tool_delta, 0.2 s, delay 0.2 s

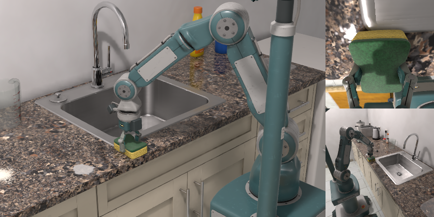R -105 807 1488, 1 100 -1, 73 0 68, 49. Base. Camera 1734, 0 41 91, 100 0 0

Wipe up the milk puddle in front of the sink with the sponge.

R501499501500500500498 B507618500
